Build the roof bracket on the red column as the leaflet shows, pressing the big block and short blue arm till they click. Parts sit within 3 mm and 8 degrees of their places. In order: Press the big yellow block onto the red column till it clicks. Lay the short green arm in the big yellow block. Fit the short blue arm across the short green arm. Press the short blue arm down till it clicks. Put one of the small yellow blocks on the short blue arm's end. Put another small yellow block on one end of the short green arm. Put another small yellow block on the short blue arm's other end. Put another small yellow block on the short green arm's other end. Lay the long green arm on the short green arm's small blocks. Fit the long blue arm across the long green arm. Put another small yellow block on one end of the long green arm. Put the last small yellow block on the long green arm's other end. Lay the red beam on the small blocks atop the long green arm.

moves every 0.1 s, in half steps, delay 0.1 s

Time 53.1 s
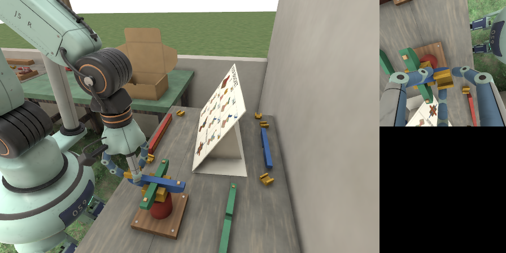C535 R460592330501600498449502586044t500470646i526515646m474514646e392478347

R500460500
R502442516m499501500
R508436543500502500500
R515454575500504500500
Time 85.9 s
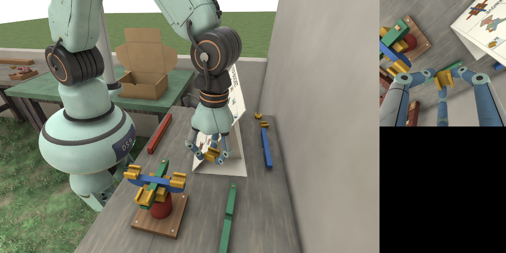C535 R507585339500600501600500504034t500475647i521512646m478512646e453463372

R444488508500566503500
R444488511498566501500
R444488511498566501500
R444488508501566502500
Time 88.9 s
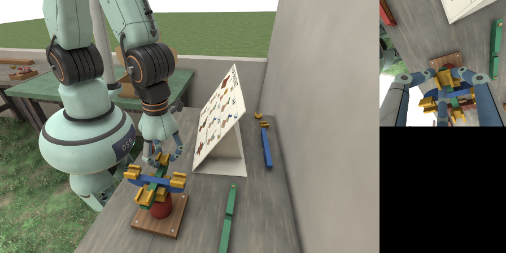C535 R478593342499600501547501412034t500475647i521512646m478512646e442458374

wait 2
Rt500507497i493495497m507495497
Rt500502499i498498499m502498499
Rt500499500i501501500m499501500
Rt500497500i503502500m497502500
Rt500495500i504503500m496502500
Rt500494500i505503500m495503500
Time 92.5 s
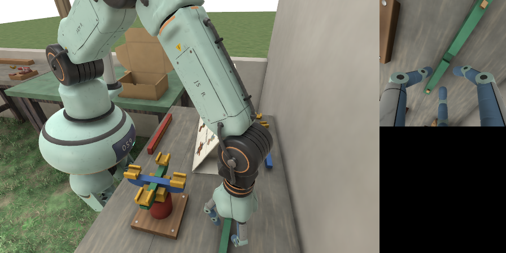C535 R521622310499600500595500468046t500469647i527515647m473516646e476496347

R500528500t500503500i497499500m502498500
R500514500t500508498i490494497m509494497
Rt500499501i501501501m499501501
Ri502501501m498501501
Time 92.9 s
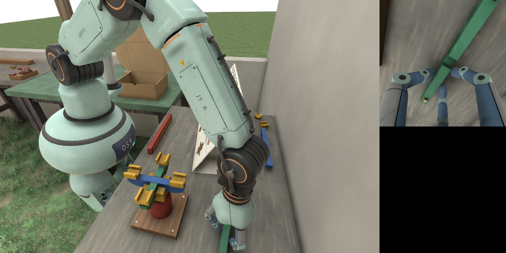C535 R521626310500600500595500468032t500476645i520512645m480512645e477499347

R500500500t500502501i499499502m501500502
hold
Rt500505500m504498500
Rt500505500i495497500m504497500
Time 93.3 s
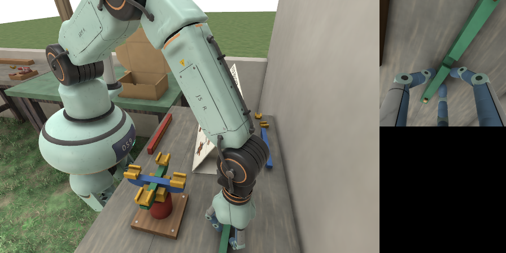C535 R521626310500600500595500468030t500477647i520511647m480512647e477499347

Rt500505500i495497500m504497500
Rt500501500i495497500m504497500
Rt500499500i499500500m505497500
Ri500500499m505497499
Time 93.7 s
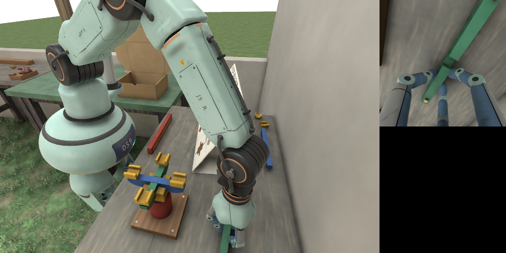C535 R521626310500600500595500468025t500478647i516510648m483510647e477499347

Ri501500499m505497499
Rt500502499i498498499m502498499
Rt500511495i488492494m510493494
Rt500519492i478487488m519488488
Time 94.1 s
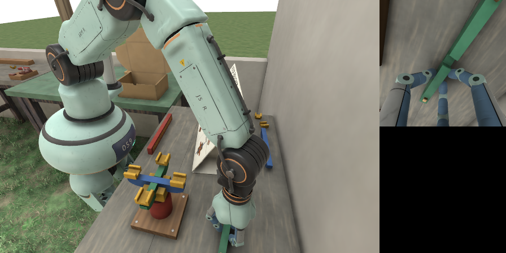C535 R521626310500600500595500468020t500478647i515509646m487508646e477499347

R500496500t500523488i475485483m524485483
R500480500t500522489
R500464500t500522489i484486487
R500458500
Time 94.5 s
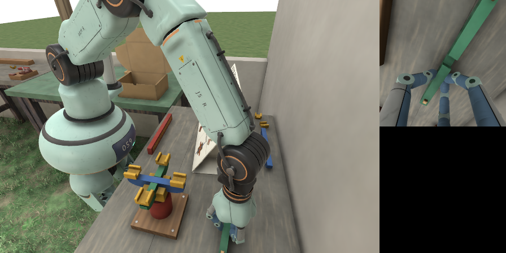C535 R521622310500600500595500468011t500480646i506508643m494508643e475496348

R500464500
R500478500
hold
hold
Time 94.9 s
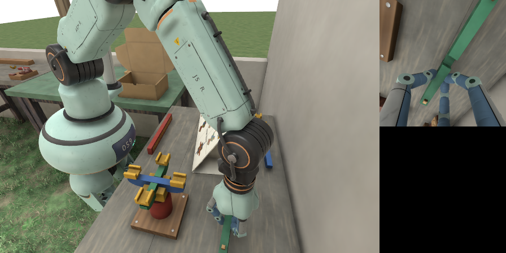C535 R521617310500600500595500468011t500480646i506508643m494508643e474493349

hold
R500474500
R500446500
R500416500503498500500
R497400500
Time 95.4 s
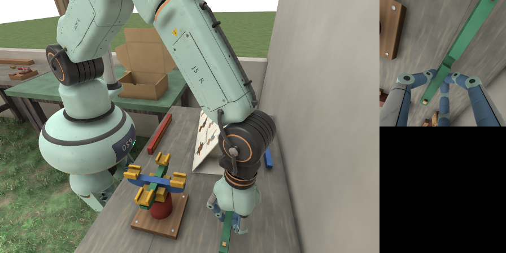C535 R521610310500600500595500468011t500480646i506508643m495508643e471487351

R486388500502498503500
R469388505502496503500
R443408509502496503500
R415430512505496504500i484485487m516485487
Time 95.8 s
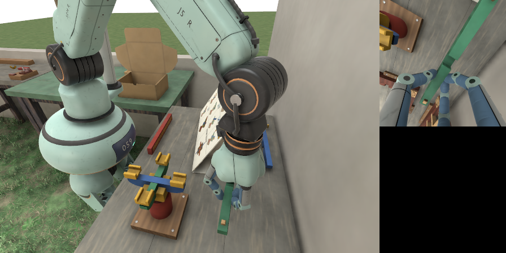C535 R516586311499600501596502471011t500480646i506508643m495508643e460474357

R396458516505496504500
R385480518
R388496519502498503500
R397504517503496505500
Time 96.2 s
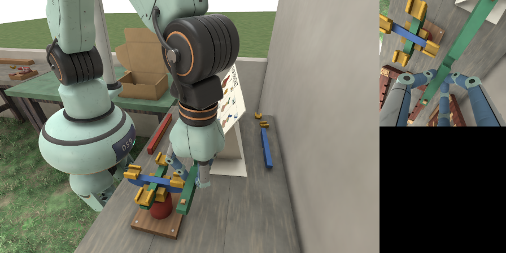C535 R494578314497600503596503473011t500480646i506508643m495508643e446463363

R414508514
R434510510
R454514508501500502500
R473516504m515484486
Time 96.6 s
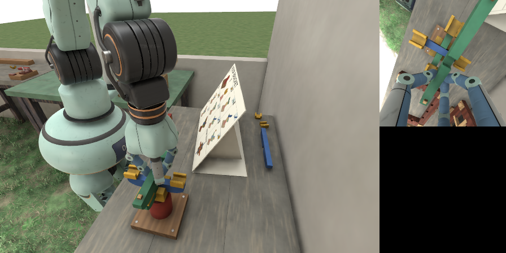C535 R476580317496600505596505474011t500480646i506508643m495508643e440460366

R490512503
hold
R500500500
hold
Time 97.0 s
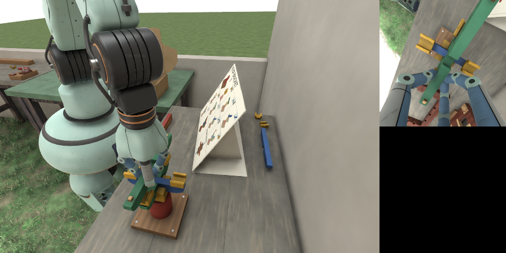C535 R474582318495600505596506474011t500479646i506508643m494508643e440460365

hold
R500502500500498500500
R503506500500496500500
R503510500
R502510499i485484487
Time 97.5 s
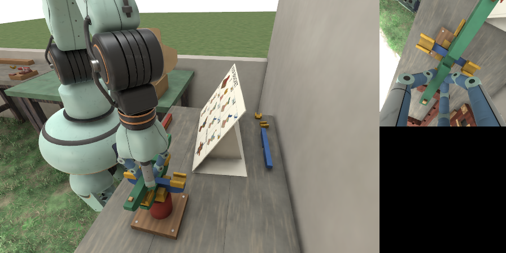C535 R475583318495600505597506476011t500479646i506508643m494508643e441460364

R500510500
R500510500
R500512500
R500512500
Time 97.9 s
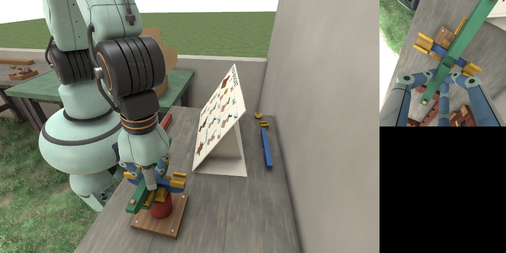C535 R475585318495600505597506476011t500479646i506508643m494508643e442461363

R500508500
R500504500
hold
hold
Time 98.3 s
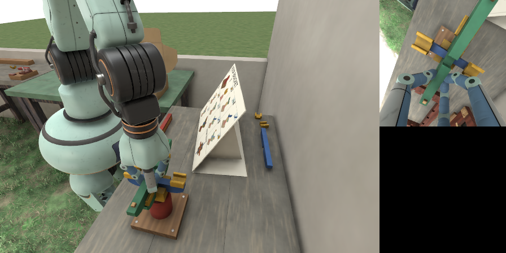C535 R475587318495600505597506476011t500479646i506508643m494508643e442462363

R500500500
hold
Rt500517492i488489490m513489490
Rt500506498i496496497m504495497
Rt500499500i501500500m499500500
Rt500497500i503501500m497502500
Rt500495499i504502500m496502500
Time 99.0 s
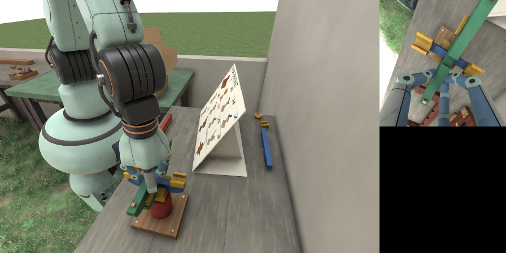C535 R475587318495600505597506476014t500477647i507508644m493508644e442462363

Rt500490500i514506502m484507502
Rt500492500i516506503m483506503
Rt500498500i513504502m487504502
Rt500502500i507502501m494501501
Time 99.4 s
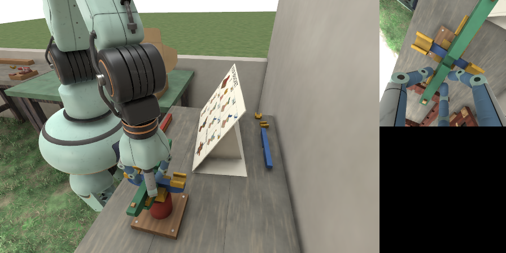C535 R475587318495600505597506476038t500468647i520513646m479514646e442462363

Rt500503500
R500496500t500499500i504501500m497501500
R502474499
R507452500
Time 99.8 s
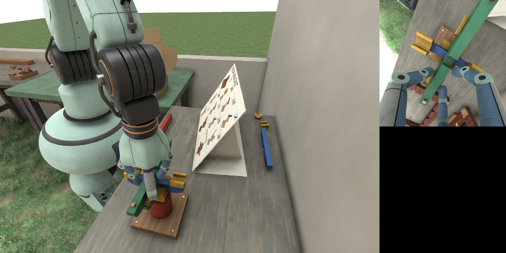C535 R475586318495600505597506476043t500470647i525515646m475515646e441461364

R530440508
R558440520
R588462533499500498500
R606488542498498494500
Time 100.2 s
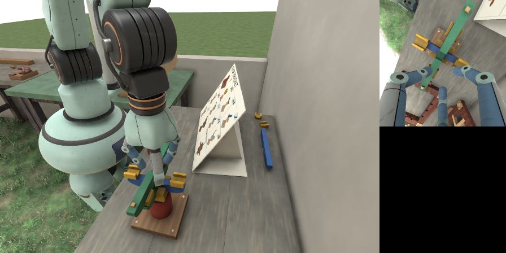C535 R483574320496600504597505476046t500469647i527515646m474515646e442459369

R613504547498498494500
R615508548498500494500
R615510548498500494500
R614510549500500493500
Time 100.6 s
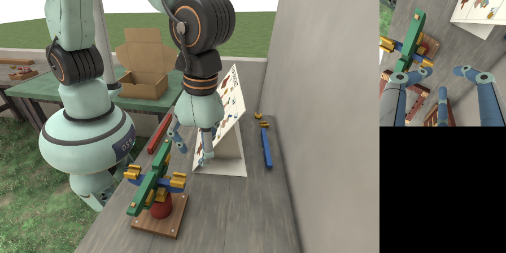C535 R508574331499600503597502477046t500469647i527515646m474515646e452463371

R613510547499500491500
R614512546497500492500
R614512546498498494500
R614512549498498494500
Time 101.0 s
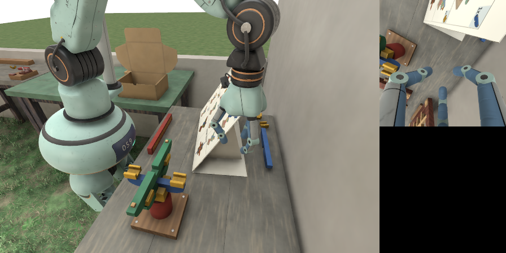C535 R532576341503600501597498477046t500469647i527515646m474515646e465471372

R612516553499500491500
R606524559499500491500
R592538567497500492500
R578552575497500492500
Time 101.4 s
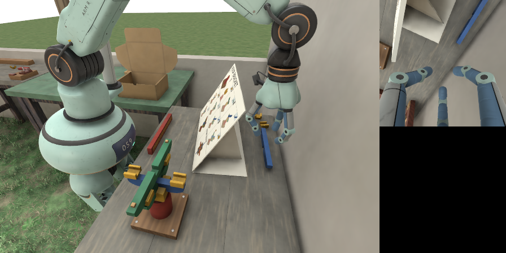C535 R555580353507600500597493477046t500469647i527515646m474515646e478481377

R558566584497498492500
R534576586498498494500
R519582582500500493500
R514580571500500493500
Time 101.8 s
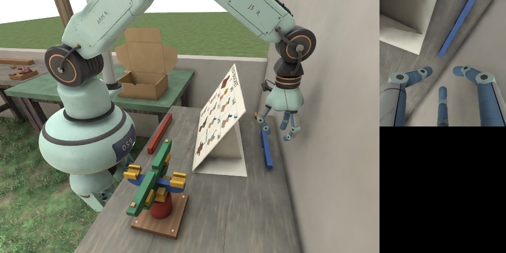C535 R566594371510599498597489478046t500469647i527515646m474515646e486489384

R511572553
R507562534
R506548515
R505536507
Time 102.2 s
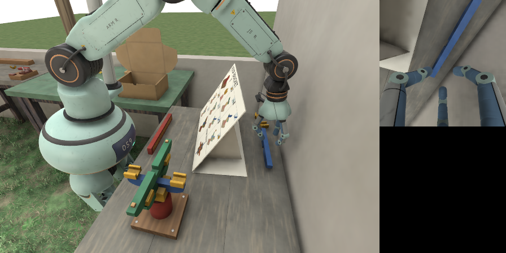C535 R568609381513599497597487478046t500469647i527515646m474515646e491496388

R503520500
hold
R500498500499500498500
hold
